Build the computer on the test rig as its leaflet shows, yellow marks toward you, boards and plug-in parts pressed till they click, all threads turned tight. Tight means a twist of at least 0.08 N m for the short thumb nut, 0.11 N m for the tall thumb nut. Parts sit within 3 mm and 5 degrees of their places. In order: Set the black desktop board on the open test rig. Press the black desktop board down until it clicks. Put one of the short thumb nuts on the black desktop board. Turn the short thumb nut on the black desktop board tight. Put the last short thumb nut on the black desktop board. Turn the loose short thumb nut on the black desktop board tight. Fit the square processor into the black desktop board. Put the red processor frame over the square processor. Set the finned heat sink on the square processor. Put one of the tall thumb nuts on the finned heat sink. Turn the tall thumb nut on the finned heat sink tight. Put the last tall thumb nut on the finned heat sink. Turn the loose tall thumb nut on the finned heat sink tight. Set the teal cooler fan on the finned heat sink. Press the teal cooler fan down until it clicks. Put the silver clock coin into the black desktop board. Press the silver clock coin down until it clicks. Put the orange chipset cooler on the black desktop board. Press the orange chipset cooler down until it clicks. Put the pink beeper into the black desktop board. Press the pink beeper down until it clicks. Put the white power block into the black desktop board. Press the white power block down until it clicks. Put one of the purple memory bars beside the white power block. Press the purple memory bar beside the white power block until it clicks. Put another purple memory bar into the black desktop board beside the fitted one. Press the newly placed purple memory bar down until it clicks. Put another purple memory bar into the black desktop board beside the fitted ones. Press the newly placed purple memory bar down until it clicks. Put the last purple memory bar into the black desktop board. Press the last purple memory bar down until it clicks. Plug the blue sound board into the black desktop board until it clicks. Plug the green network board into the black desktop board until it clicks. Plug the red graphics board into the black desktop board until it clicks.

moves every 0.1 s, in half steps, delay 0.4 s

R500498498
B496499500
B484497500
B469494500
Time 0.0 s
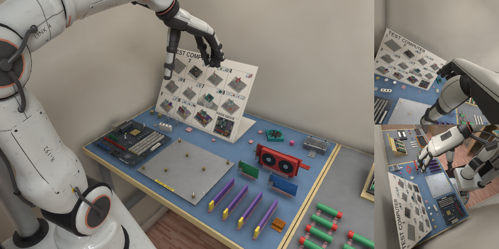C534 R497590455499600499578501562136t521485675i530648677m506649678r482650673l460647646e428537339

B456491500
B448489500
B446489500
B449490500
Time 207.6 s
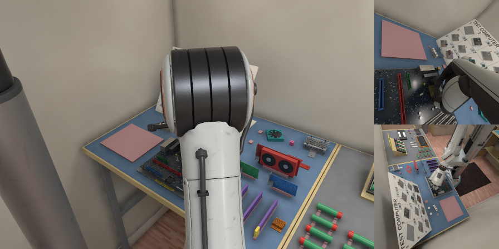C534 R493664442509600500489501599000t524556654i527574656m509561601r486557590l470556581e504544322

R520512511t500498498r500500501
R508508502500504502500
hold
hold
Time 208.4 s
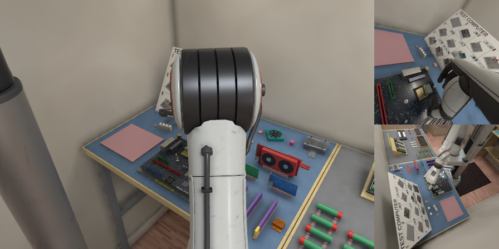C534 R500660447499600499502501600028t523532654i523601656m509562606r486557594l470556585e507545324

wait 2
R485508501500498498500
R473518500
R475526501500498500500
R488528499
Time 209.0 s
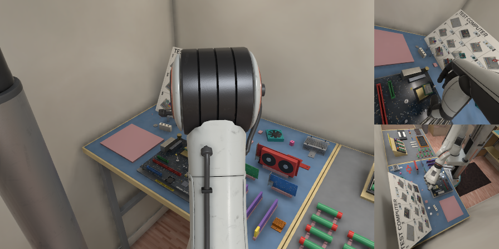C534 R500660447499600499502501600028t523532654i523601656m509562606r486557594l470556585e507545324

R497522497
R498512498
hold
hold
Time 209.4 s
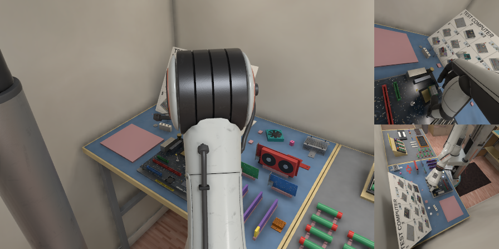C534 R496666448500600499501501600028t523532654i523601656m509562606r486557594l470556585e505546328

hold
hold
Rt500505501i500497500
R500500498t501507501i501495500
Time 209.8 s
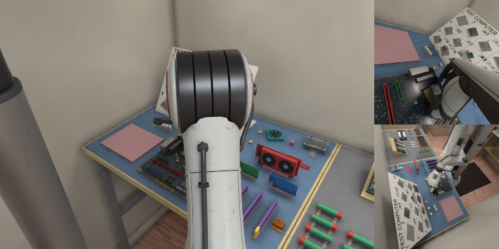C534 R495667448500600499501501600028t523532654i523601656m509562606r486557594l470556585e505547328

hold
Rt501500500i500499500
R500504498t500503499i500497499m500500498r500500498l501500499
Rm500500496r500501496l501500497
Rt500504499i500496498m500499495r500500496l501500496
Ri501496499m500500495r500501496
Rl500501497
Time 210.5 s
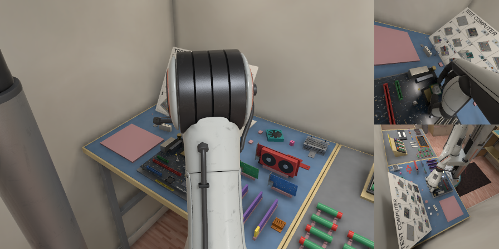C534 R496667448500600499501501600023t524535654i524598656m509562605r486557593l470556584e505547328

Rr500501498
Rm500500499
hold
hold
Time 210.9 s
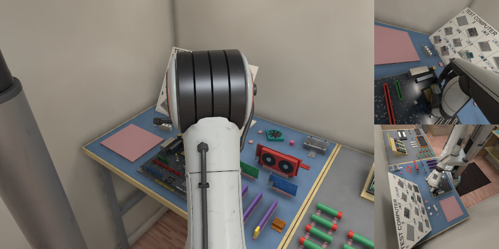C534 R495667448500600499501501600021t523537654i524596656m509562599r486558588l470556580e505547328

R500498498
R499494496500498500500
R498492491500496500500
R497494487500494500500t501504500i500496499r499501499
R495496487502494500500t501505500i500496499m500500499l500500499
R495498487502494500500t501505499i501495499m500500498r500501498l500501498
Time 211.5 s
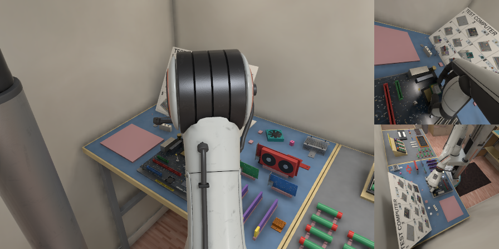C534 R495667447500600499500501600021t523537654i524597656m509562598r486558587l470557579e505546328

R495498487500494500500t501506498i501494498m500500497r500501497l500501497
R495498487498494500500t501505498i501495498m500500496r500501496l501501497
R495498487500494502500m500500496r500501496l501501497
R496498491500494502500t500504499i500496499m500501496
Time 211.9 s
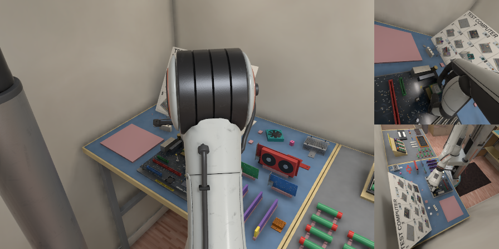C534 R494666445500600500496500600020t524538655i524596656m509562597r486559586l469557578e505545326

R497498493l500501498
Rr499501499
hold
hold
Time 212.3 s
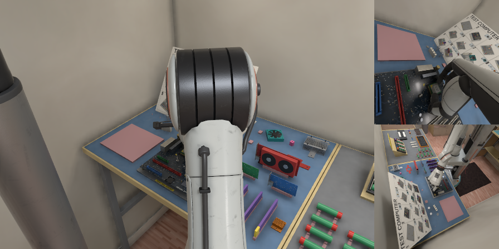C534 R493667443500600499491501600020t524538655i524596656m509563592r486560582l470559574e506545324

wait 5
R502500498
R504500499500502500500
R502502498
R500504498
R500504498
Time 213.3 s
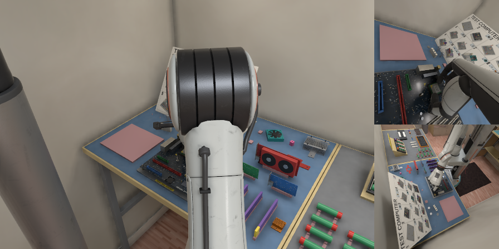C534 R493667442499600499491501600020t524538655i524596657m509563591r485560581l469559573e506545324

Rt501505498i501495498m500501499r500501499
Rt501506498
Rt501507498i501494498l500500499
Rt501509497i501492497m500500499r500500499
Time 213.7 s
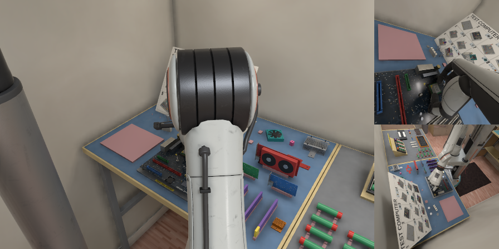C534 R493667443499600499492501600020t524538655i524596656m509563591r485560581l469559573e506545325

hold
hold
hold
hold
R501500496500500500500
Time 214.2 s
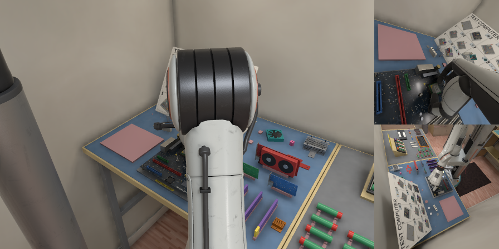C534 R493667443499600499492501600020t524538655i524595656m509564589r486561580l468559572e506545325

R499498496
R499500496
R501502496t501506498i501494498
Rt501505498i501495498
Rt501506498i501494498
Rt500507498i501493498
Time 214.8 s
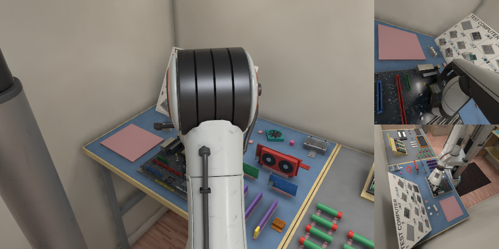C534 R493667442499600499492501600020t524538654i524595656m509564589r486561580l468559572e506545325

Rt500508497i501492497
Rt501509497
hold
hold
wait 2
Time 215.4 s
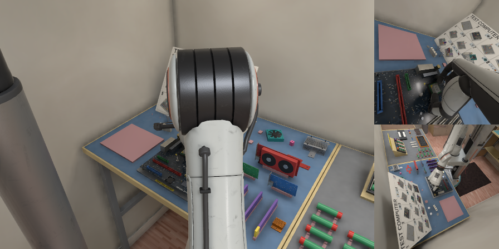C534 R493667442499600499492500600020t524538654i524595656m509564589r486561580l468559572e506545325

R501500496
R501498496500502500500
R501498496
R501498496500502500500
R501500496
R500504498
Ri501492497
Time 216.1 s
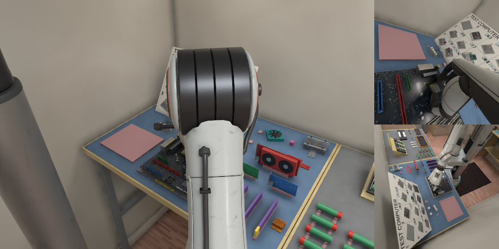C534 R493667442499600499493500600019t524539654i524595656m509564589r486561580l468559572e506544324

Rt501508498
hold
hold
hold
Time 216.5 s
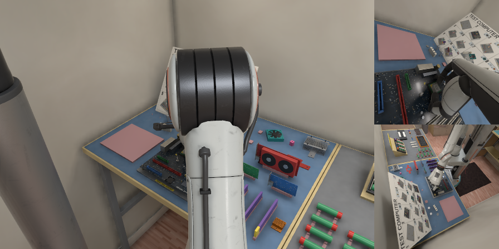C534 R494667442499600500494500600018t524540654i524594656m509564589r486561580l468559572e506544324

hold
hold
hold
hold
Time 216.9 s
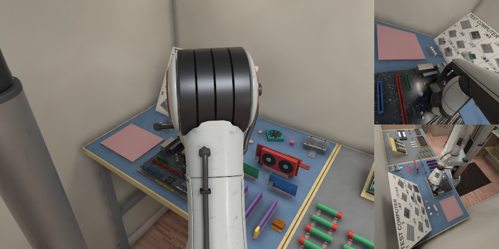C534 R494667442499600500494500600018t524540654i524594656m509564589r486561580l468559572e506544324

R500500498t501507498i501493498m500500501l500500501
Rt500502499i500498499m500498506r500500504l501498505
Rt499495500i499504500m500501510r500495507l502496507
R500498498t499492501i499507500m500499513r500497512l502497510
R507486497t499492502i499507501m500499510
R513472499t500495500i499506501r500500506l500501504
R519470498t500499499i500501500l500500502
R519480498
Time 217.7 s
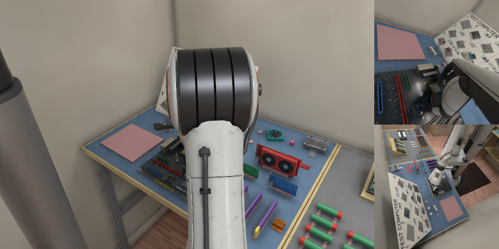C534 R493667442499600499494501600020t524538654i524596655m509564597r486558586l469556578e505544324

R513490499
Ri500499500
hold
hold
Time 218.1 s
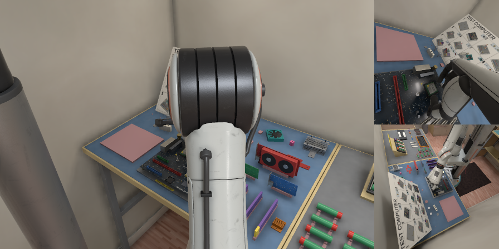C534 R496663442499600499493500600029t523532654i523602656m509562605r486557594l469556584e507543322

hold
hold
R502498498
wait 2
R500500498
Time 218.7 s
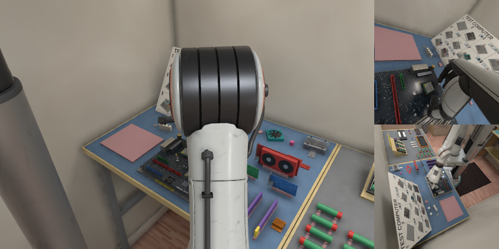C534 R497662442499600499493501600028t523532654i523601656m509562605r486557594l469555585e507543322

hold
hold
hold
hold
hold
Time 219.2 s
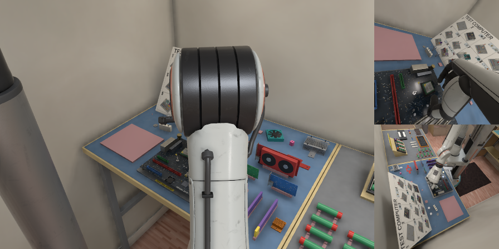C534 R498662442499600499493501600028t523532654i523601656m509562605r486557594l469555585e507543322

hold
R490502498500502500500
R478506499
R470510498500502498500
R472510498500504498500
R476510497
R482506498
R490502498
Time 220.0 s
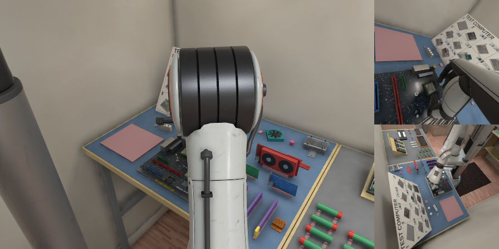C534 R494664442499600499495501600028t523532654i523601656m509562605r486557594l469555585e505544322

R498500498
hold
hold
R501504496
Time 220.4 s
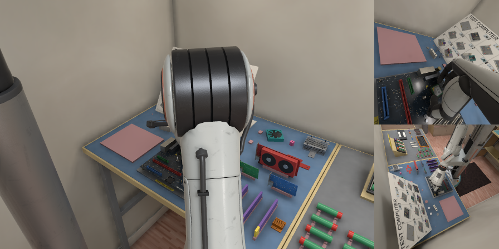C534 R490666442500600499496501600028t523532654i523601656m509562605r486557594l469555585e504544323

R503510497
R505508495
R508504492500502500500
R508500493
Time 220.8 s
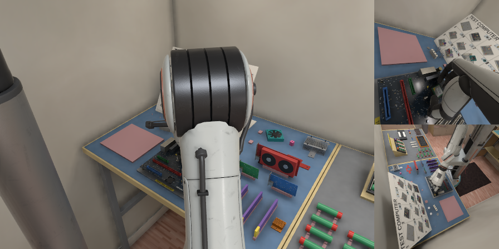C534 R490666442500600499496501600028t523532654i523601656m509562605r486557594l469555585e504544323

R505496497
R507486497
R512478501i500500501
R516476501
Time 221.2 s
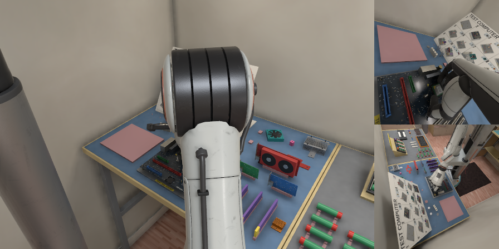C534 R491667441500600500497500600028t523532654i523601656m509562605r486557594l469555585e504544323

R516482500
R511490498
Ri500500499
hold
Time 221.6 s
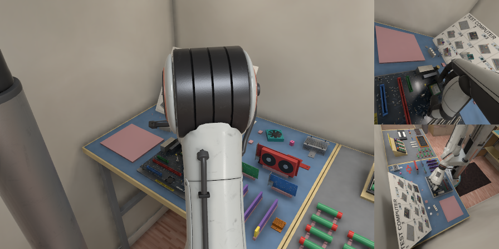C534 R493664441500600499497501600028t523532654i523601657m509562605r486557594l469555585e505543322

hold
R502498498
hold
hold
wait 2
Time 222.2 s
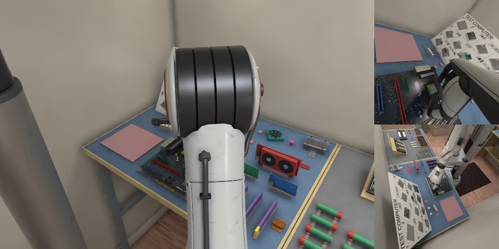C534 R494663441500600499497501600028t523532654i523601656m509562605r486557594l469555585e505543321

R500480498t500499502i500501502
R503458497500498500500t499498504i499503504
R511438496500494500500
R527430498500490502500
R553436499500486502500
R578454499500482502500
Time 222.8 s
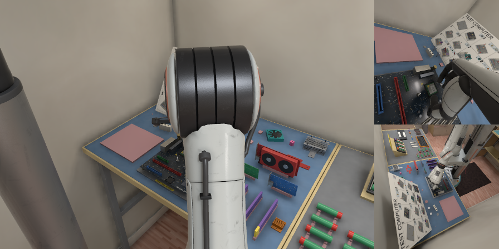C534 R495660441500600499497501600029t523531655i523602657m509562605r486557594l469555585e506542319

R592478500500480502500
R600492499500478502500
R607498499500476502500
R607498499500474502500
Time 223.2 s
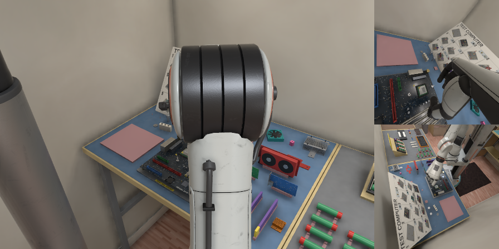C534 R503647441499600500488500599032t522530658i522604660m509562605r486557594l469555585e509541315

R607498497500472502500
R607500497498472502500
R607500499498472502500
R609500499498472502500
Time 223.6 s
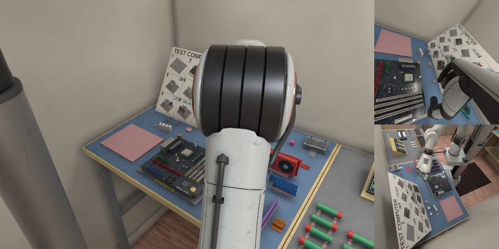C534 R525645442497600499471500596032t522530658i522604660m509562605r486557594l469555585e517543320

R609500497498472502500
R607498497498472502500
R605498496498474502500
R603502498498476500500
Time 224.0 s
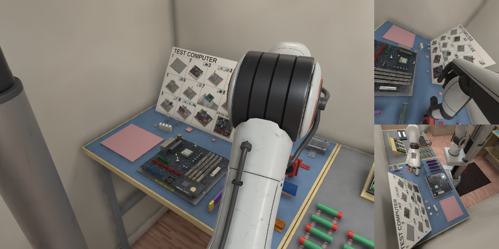C534 R548645442496600498451500587032t522530658i522604660m509562605r486557594l469555585e530551330

R593514498498480500500
R580526499498484500500
R566542500498484500500
R545560500498486500500
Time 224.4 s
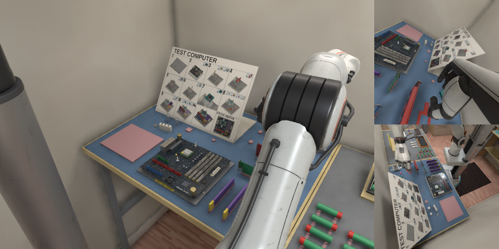C534 R572645443495600496434499575032t522530658i522604660m509562605r486557594l469555585e546566340

R523562499498490500500
R509548498500494500500
R502524498
hold
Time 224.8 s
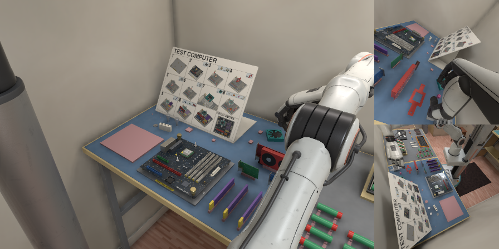C534 R588652443495600495424500565032t522530658i522604660m509562605r486557594l469555585e557586348

R498500498
hold
hold
hold
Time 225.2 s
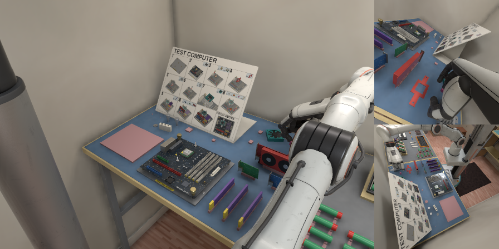C534 R591661443495600495422499562032t522530658i522604660m509562605r486557594l469555585e559591349

hold
R498496498
hold
hold
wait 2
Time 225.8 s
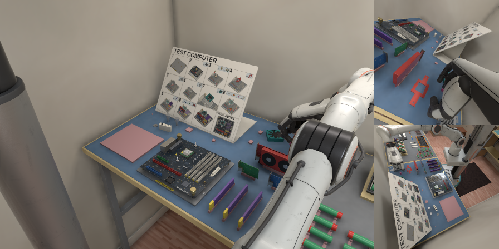C534 R591661443495600495422500562032t522530658i522604660m509562605r486557594l469555585e559590349

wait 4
R492512488
R488528481500498500500
R484540478
R486544479
R489538485
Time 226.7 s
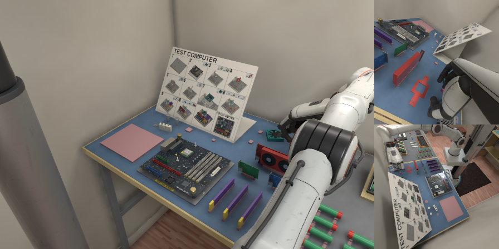C534 R590662443495600495422500562032t522530658i522604660m509562605r486557594l469555585e558588349

R495528493
R498514498
R501510496
Ri500500501
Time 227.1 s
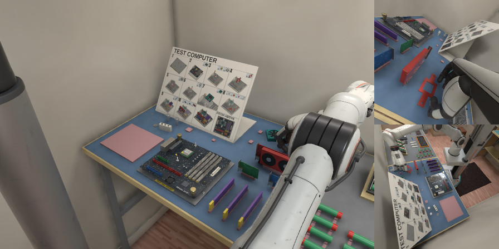C534 R587672439495600494421500562032t522530658i522604660m509562605r486557594l469555585e557584347

hold
Rt501504497i501497497
Rt501506497i501495497
Rt501505498i501495498
Rt500499501i500499500
Rt500505501i501493498m500500498r500500498l501500498
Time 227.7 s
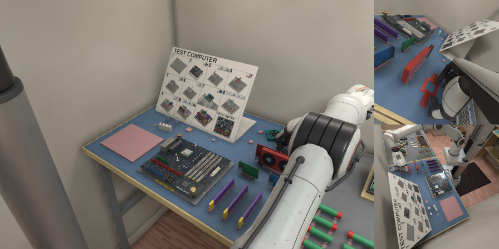C534 R587672439495600495421499562030t522531657i523603659m509562605r486557594l469555585e557584347

Rt501513498i502487495m500499495r500500496l501501496
Rt501519496i503481493r500500496
Rm500500495r500500496l501501496
Rt502519494m500500495r500500496l501501497
Ri503481492r500501496l501501497
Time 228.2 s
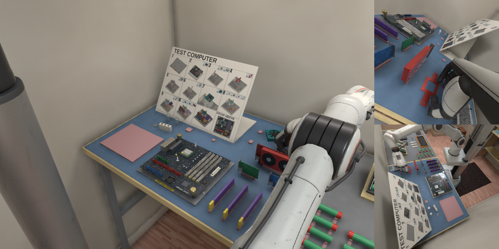C534 R587673439495600495421500562027t523533656i524600657m509562604r486557593l470555584e557585347

Rm500500496r500501496l500501497
Rm500500496r500501496l500501497
hold
Rm500501496r499501496l500501497
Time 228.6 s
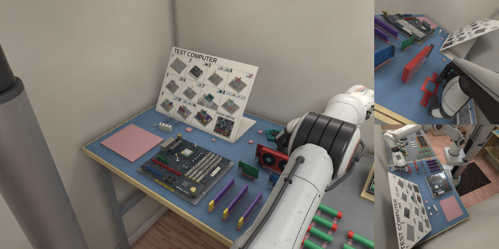C534 R587673439496600495421500562026t523533656i523600657m509561597r486557587l470557579e557584347

R498496498
R498490498
R498484498m500502499r500502499l500501499
R501482496
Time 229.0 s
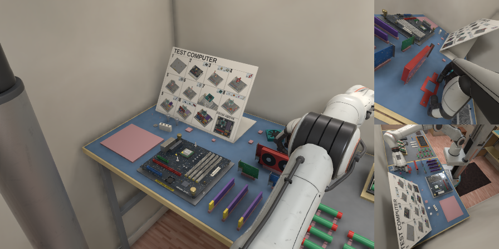C534 R587673439496600495421500562026t523533656i523600657m509561592r486558583l470558575e557585347

R501488496
R500494498t501519493r499502499
hold
hold
